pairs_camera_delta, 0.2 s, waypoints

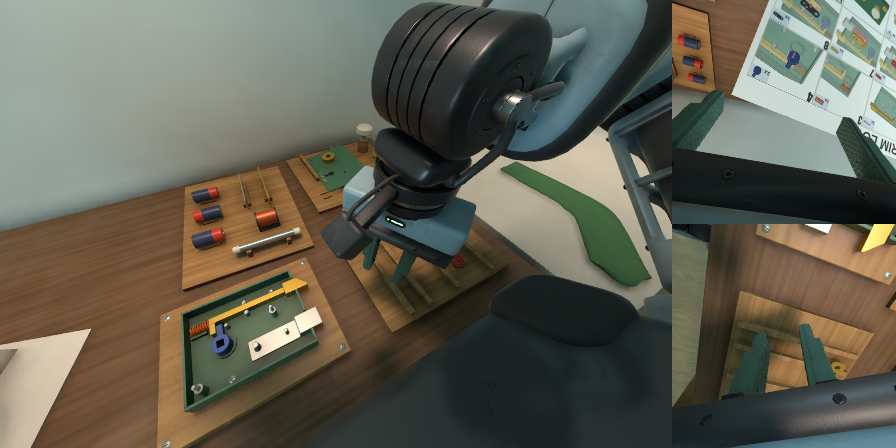R 62 55 290, -3 67 74, -85 -40 34, 30. L -376 16 14, -19 34 92, -89 34 -30, 110. Base. Head -27 48. Camera 338, 0 -67 -74

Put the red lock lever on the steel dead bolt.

R: position x=+49 y=-18 z=+17 rotation rx=+0.5 ry=-8.7 rz=-11.0 | L: position x=+0 y=+0 z=+0 | base forward=+0 left=+0 turn_left=+0.0 | head pan=+0.1 tilt=-0.1
